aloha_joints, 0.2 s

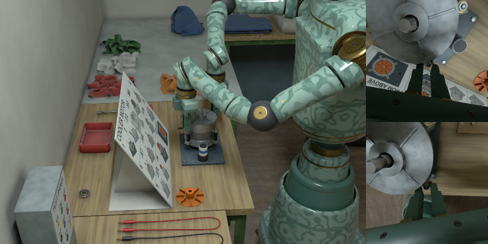R joints 99 15 -110 98 113 -83 92, 434 -29 119, -1 1 -100, 25 -97 -1, 14. L joints 62 7 -50 74 95 -135 -69, 544 68 119, 1 0 -100, -25 97 -1, 14. Torso joints 328. Base. Camera 635 1354 946, -5 -84 -53, -100 7 -1
[1.088, 0.127, -0.875, 1.285, 1.655, -2.353, -1.201, 0.13, 1.723, 0.264, -1.920, 1.714, 1.972, -1.446, 1.611, 0.13, 0.328, 0.000, 0.000, 0.000]

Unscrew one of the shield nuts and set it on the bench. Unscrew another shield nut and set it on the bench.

[1.089, 0.130, -0.878, 1.287, 1.657, -2.353, -1.160, 0.07, 1.717, 0.269, -1.914, 1.713, 1.972, -1.454, 1.562, 0.07, 0.328, 0.000, 0.000, 0.000]
